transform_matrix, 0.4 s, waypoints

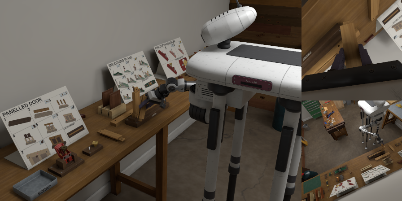R 678 -148 142, 70 22 -68, 18 87 46, 35. Base. Camera -300 1233 931, 51 -76 -41, -83 -56 0
matrix: -0.692 0.180 0.699 0.678 0.447 0.867 0.219 -0.148 -0.566 0.464 -0.681 0.142; gripper: 0.035
base: 0.000 0.000 0.000

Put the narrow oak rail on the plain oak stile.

matrix: -0.646 0.018 0.763 0.673 0.028 1.000 0.001 -0.303 -0.763 0.022 -0.646 0.173; gripper: 0.000
